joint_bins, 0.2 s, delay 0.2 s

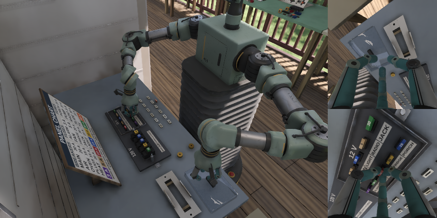R joints 75 34 -94 103 -138 93 39, 493 -150 34, 9 0 -100, -99 -8 -9, 0, tips 0 -11 145, 5 4 143, -5 4 144. L joints 87 74 -89 116 -126 107 12, 403 398 160, 0 0 -100, 100 7 0, 27, tips 0 22 147, 19 -11 147, -19 -11 147. Torso joints 387. Base. Camera 726 704 901, -33 -64 -69, -89 46 -1

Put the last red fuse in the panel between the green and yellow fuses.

128 128 128 128 128 128 128 8 128 125 128 131 129 129 125 129 128 128 128 128 128 128 128 128 49 128 128 128 128 128 128 128 128 128 128 128 128 128
